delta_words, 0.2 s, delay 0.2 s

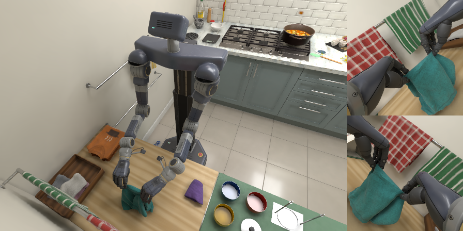R -323 959 346, -5 82 -57, -5 -58 -82, 0, tips 15 39 125, 20 53 126, 5 52 126, -13 47 122, -27 49 109. L -209 959 289, -45 82 -36, 66 57 49, 0, tips 15 -42 125, 27 -54 126, 3 -52 127, -13 -47 121, -28 -49 109. Base. Camera 1899, -4 75 66, 100 6 0

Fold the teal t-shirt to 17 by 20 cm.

R right 3 down 14 away 19 tipaway 0t503533484i500480491m500491495r500500500l500501500 L right 4 down 13 away 20 tipaway 0t503469485i493517493m502511494r500500500l500499500 B500500500
